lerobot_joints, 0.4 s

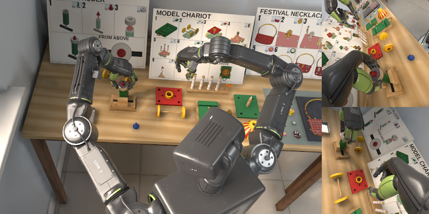R joints 116 53 -79 111 -90 88 -134, 448 -185 200, 0 1 -100, 97 26 0, 17, tips 15 25 124, 15 69 125, 6 44 74, -9 40 66, -21 39 59. L joints 97 10 -71 44 118 -98 -69, 544 20 125, -1 -2 -100, 36 93 -2, 32, tips 16 -24 124, 24 -69 125, 7 -71 125, -10 -43 56, -22 -42 51. Torso joints 222. Base. Camera -202 369 1132, 48 -35 -81, -49 -87 9
{"right_j1.pos": 115.9, "right_j2.pos": 53.2, "right_j3.pos": -78.6, "right_j4.pos": 111.4, "right_j5.pos": -89.6, "right_j6.pos": 87.5, "right_j7.pos": -134.3, "right_grip.pos": 17, "right_thumb_x.pos": 15.0, "right_thumb_y.pos": 24.6, "right_thumb_z.pos": 124.3, "right_index_x.pos": 15.5, "right_index_y.pos": 69.2, "right_index_z.pos": 125.1, "right_middle_x.pos": 6.4, "right_middle_y.pos": 43.6, "right_middle_z.pos": 74.0, "right_ring_x.pos": -9.5, "right_ring_y.pos": 40.3, "right_ring_z.pos": 66.2, "right_little_x.pos": -21.2, "right_little_y.pos": 39.3, "right_little_z.pos": 59.3, "left_j1.pos": 97.3, "left_j2.pos": 9.6, "left_j3.pos": -71.2, "left_j4.pos": 43.6, "left_j5.pos": 117.7, "left_j6.pos": -97.5, "left_j7.pos": -69.0, "left_grip.pos": 33, "left_thumb_x.pos": 15.5, "left_thumb_y.pos": -23.6, "left_thumb_z.pos": 123.9, "left_index_x.pos": 24.3, "left_index_y.pos": -69.2, "left_index_z.pos": 125.0, "left_middle_x.pos": 6.5, "left_middle_y.pos": -71.2, "left_middle_z.pos": 125.4, "left_ring_x.pos": -9.8, "left_ring_y.pos": -42.6, "left_ring_z.pos": 55.8, "left_little_x.pos": -22.1, "left_little_y.pos": -42.0, "left_little_z.pos": 51.2, "t1.pos": 221.9, "forward.pos": 0.0, "left.pos": 0.0, "turn_left.pos": 0.0}

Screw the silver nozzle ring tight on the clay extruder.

{"right_j1.pos": 115.9, "right_j2.pos": 53.2, "right_j3.pos": -78.6, "right_j4.pos": 111.4, "right_j5.pos": -89.6, "right_j6.pos": 87.5, "right_j7.pos": -134.3, "right_grip.pos": 17, "right_thumb_x.pos": 15.0, "right_thumb_y.pos": 24.2, "right_thumb_z.pos": 124.3, "right_index_x.pos": 15.4, "right_index_y.pos": 68.9, "right_index_z.pos": 125.1, "right_middle_x.pos": 6.3, "right_middle_y.pos": 43.2, "right_middle_z.pos": 73.5, "right_ring_x.pos": -9.5, "right_ring_y.pos": 40.5, "right_ring_z.pos": 65.8, "right_little_x.pos": -21.1, "right_little_y.pos": 39.4, "right_little_z.pos": 59.3, "left_j1.pos": 96.8, "left_j2.pos": 11.4, "left_j3.pos": -71.2, "left_j4.pos": 47.2, "left_j5.pos": 117.1, "left_j6.pos": -95.1, "left_j7.pos": -65.0, "left_grip.pos": 18, "left_thumb_x.pos": 15.5, "left_thumb_y.pos": -30.5, "left_thumb_z.pos": 122.9, "left_index_x.pos": 23.3, "left_index_y.pos": -66.2, "left_index_z.pos": 125.0, "left_middle_x.pos": 6.5, "left_middle_y.pos": -67.2, "left_middle_z.pos": 124.4, "left_ring_x.pos": -9.9, "left_ring_y.pos": -42.3, "left_ring_z.pos": 56.0, "left_little_x.pos": -21.4, "left_little_y.pos": -41.1, "left_little_z.pos": 51.8, "t1.pos": 221.9, "forward.pos": -0.2, "left.pos": -0.1, "turn_left.pos": 0.0}
